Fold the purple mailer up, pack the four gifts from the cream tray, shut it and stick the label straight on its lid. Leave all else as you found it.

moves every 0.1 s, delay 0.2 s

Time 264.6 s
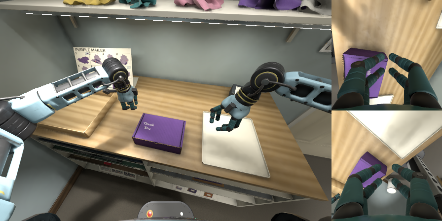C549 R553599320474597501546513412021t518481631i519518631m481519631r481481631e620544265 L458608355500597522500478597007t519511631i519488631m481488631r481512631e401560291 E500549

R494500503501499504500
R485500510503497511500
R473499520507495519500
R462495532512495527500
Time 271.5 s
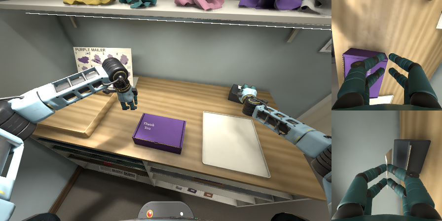C549 R617613392537526589489597476000t518495630i519506631m481506630r481495631e614575270 L458608355500597522500478597007t519511631i519488631m481488631r481512631e401560291 E500549

R443496477498494500500
R442497477498494500500
R442497477499494501500
R442497476499494501500
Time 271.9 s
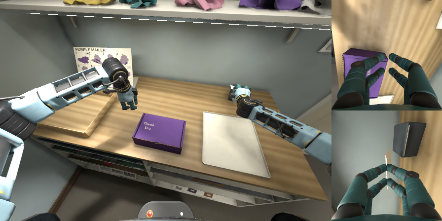C549 R602610386531528591490596473000t518495630i519506631m481506630r481495631e615575268 L458608355500597522500478597007t519511631i519488631m481488631r481512631e401560291 E500549

R442497476499494501500
R442498476498494500500e492505509
R442498477498494500500
R442497477498494501500
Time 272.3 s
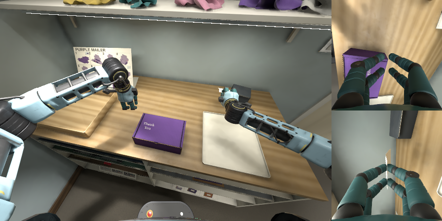C549 R582609378525530592491595471000t518495630i519506631m481506630r481495631e615576268 L458608355500597522500478597007t519511631i519488631m481488631r481512631e401560291 E500549

R442497477498494501500
R442497477498494501500
R442498477499494500500
R443498476499494500500
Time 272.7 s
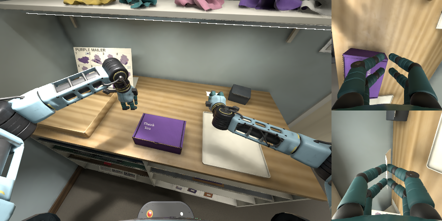C549 R563609370519533593492594468000t518495630i519506631m481506630r481495631e611579272 L458608355500597522500478597007t519511631i519488631m481488631r481512631e401560291 E500549

R443497476498494500500
R443497476498494501500
R443497477498495501500
R443498477498495501500
